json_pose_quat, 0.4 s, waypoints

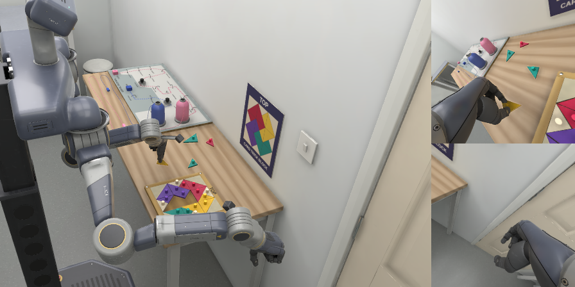R 476 -559 143, 0 0 -100, 100 0 0, 18, tips 15 24 125, 15 70 126, 7 43 74, -10 40 66, -22 39 60. L 398 71 78, -1 0 -100, -54 -84 0, 1, tips 15 -35 124, 16 -58 125, 7 -44 67, -10 -41 59, -21 -40 54. Base. Camera -54 -1153 1094, 40 71 -58, 89 -44 8
{"right": {"position": [0.476, -0.559, 0.143], "rotation": [0.001, -0.707, -0.707, 0.001], "gripper": 0.018, "thumb": [0.015, 0.024, 0.125], "index": [0.015, 0.070, 0.126], "middle": [0.007, 0.043, 0.074], "ring": [-0.010, 0.040, 0.066], "little": [-0.022, 0.039, 0.060]}, "left": {"position": [0.398, 0.071, 0.078], "rotation": [0.001, -0.959, 0.283, 0.005], "gripper": 0.001, "thumb": [0.015, -0.035, 0.124], "index": [0.016, -0.058, 0.125], "middle": [0.007, -0.044, 0.067], "ring": [-0.010, -0.041, 0.059], "little": [-0.021, -0.040, 0.054]}, "base": [0.000, 0.000, 0.000]}

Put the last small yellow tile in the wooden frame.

{"right": {"ring": [-0.010, 0.040, 0.065], "little": [-0.021, 0.039, 0.059]}, "left": {"position": [0.422, 0.003, 0.080], "rotation": [-0.004, -0.870, 0.493, 0.002], "gripper": 0.000, "thumb": [0.016, -0.041, 0.123], "index": [0.017, -0.052, 0.123], "middle": [0.007, -0.044, 0.066], "little": [-0.021, -0.041, 0.054]}}
